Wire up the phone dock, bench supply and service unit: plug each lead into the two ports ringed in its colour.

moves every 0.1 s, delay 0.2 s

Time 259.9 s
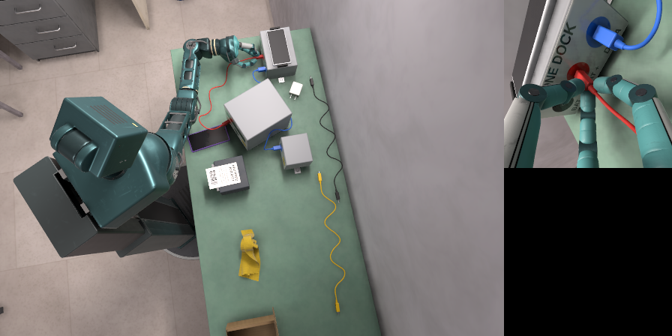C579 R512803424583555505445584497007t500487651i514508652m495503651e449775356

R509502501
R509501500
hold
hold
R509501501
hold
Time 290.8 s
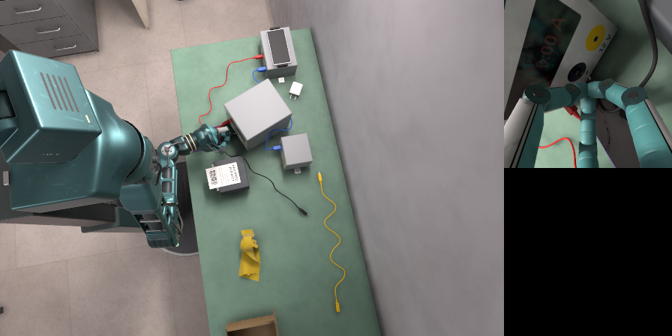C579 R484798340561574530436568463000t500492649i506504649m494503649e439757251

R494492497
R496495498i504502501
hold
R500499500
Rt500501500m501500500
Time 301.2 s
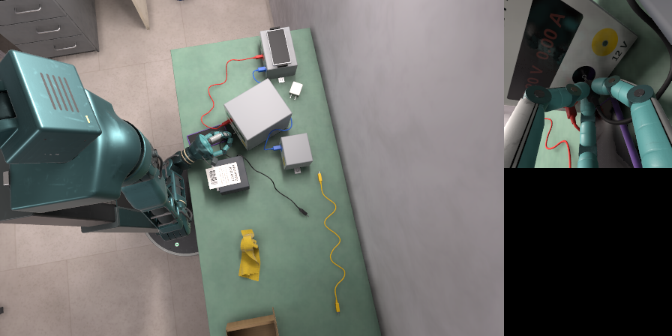C579 R485802341580534549471594482005t500494649i512507652m490506651e447759258

R501500501
R502500501
R502500502
R503500502
R503500502
hold
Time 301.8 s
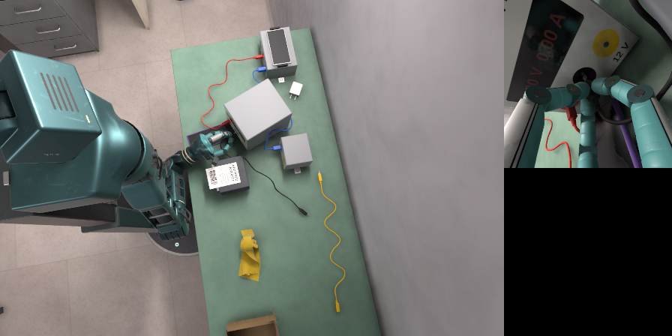C579 R486802341580534549471594482005t500494649i512507652m490506651e445760258

hold
hold
R502500501
R502499501
hold
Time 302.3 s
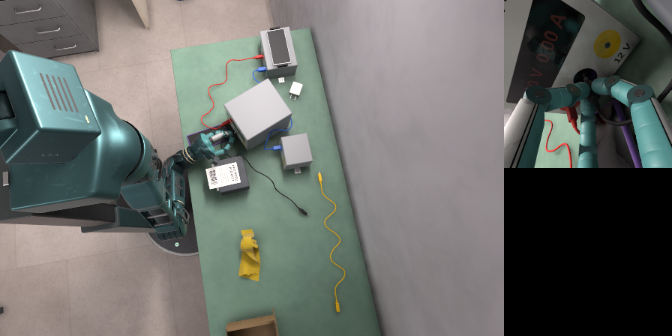C579 R487802341580534549471594482005t500494649i512507652m490506651e444760258

R501501502
hold
R502501501
R503500500
R503500500
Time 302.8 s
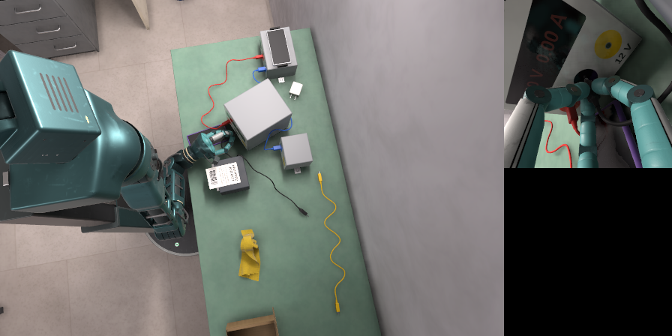C579 R487802342580534549471594482005t500494649i512507652m490506651e443760258

R503500502
R503500503
hold
hold
R501500501t500507496i487492492m513493492
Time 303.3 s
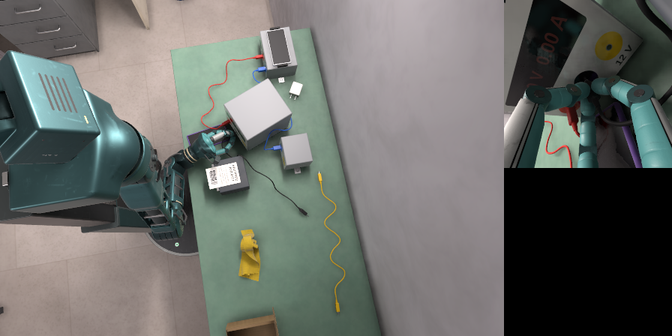C579 R488802342580534549471594482005t500494649i512507651m490506651e442760257

Rt500499500i499500500m501500500
Ri501500500m499500500
R501500500t500498500i501501500m499501500
Rt500498500i501501499m499501499
R500500500t500497500i502501499m498501499
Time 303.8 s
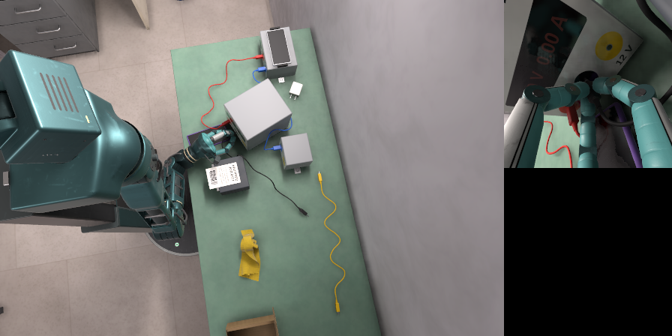C579 R488802342580534549471594482009t500492649i514508652m487507652e442760257

R497500499499501502500t500491502i506503500m495503500
R494501498498501503500t500490503m493504501
R493501498498500504500t500491503i503502501m496503502
R493500498497500504500t500494502m498501501
R493500498497500504500
R494501499498500503500
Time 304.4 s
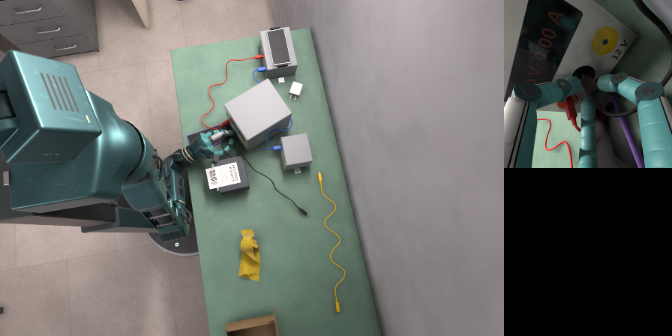C579 R486802341579539548466592480025t500481652i519511652m481511652e446759257

R496501499499500502500t500499500
hold
hold
hold
R501501501t500505500i496498500m504498500
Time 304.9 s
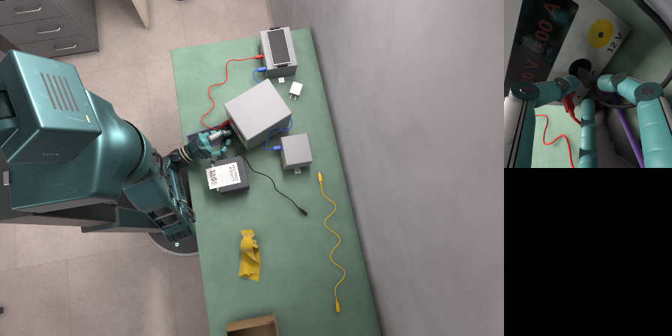C579 R483803341577544547462590478026t500479652i519511652m481511652e450759257

R502501502
R502501502i496498500m504498500
Rt500505500i496498500m504498500
Rt500505500i501500500m504498500
Rm504498500
Rt500499500m504497500
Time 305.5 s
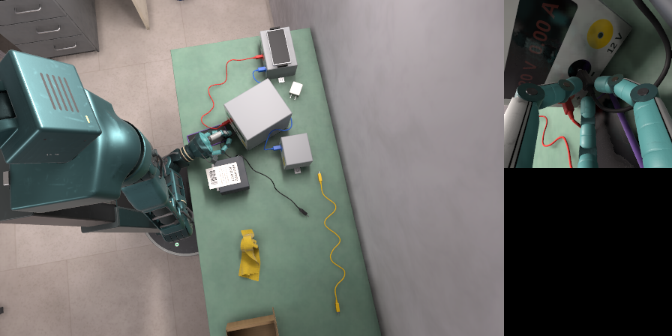C579 R484803341577544546462590478017t500484652i515509652m485509652e449759257

Rt500499500m504497500
R500500500m505497500
Rm505497500
Rm505497500
Rt500504498i496498498m505497497
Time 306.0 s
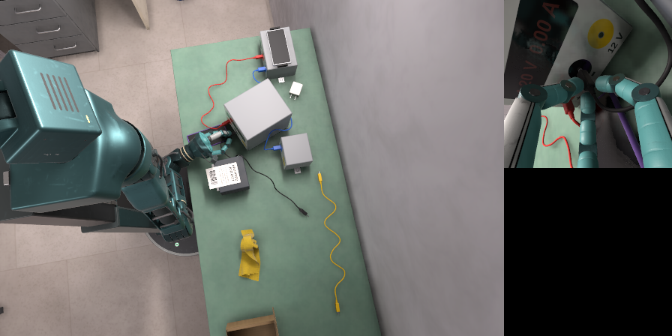C579 R484803341577544547462590478013t500485653i517510652m491505653e449759257

Rt500510496i488493495m511494493
Rt500511495i486492493m512493491
Rt500508496i489494495m509495494
Rt500504498i494497498m505497497
Rt500504498i494497497m505497497
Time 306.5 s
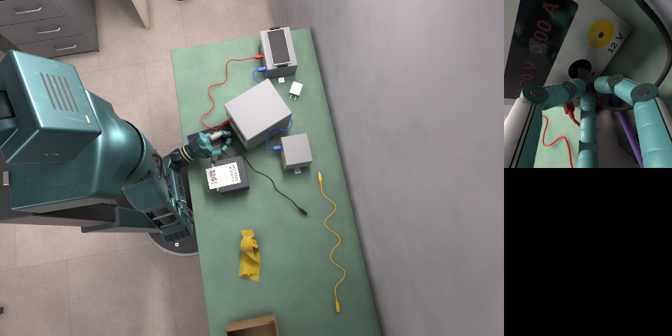C579 R484803341577544546462590478006t500488652i515508652m495503652e449759257

Rt500505498i493496497m506497497
R502500502t500506497i492495496m507496495
R504501504t500507497i491495496m508495495
R506501505t500507496i490494495m509495494
R507501506t500508496i489493494m510494493
R508501508t500509496i488493494m511494493
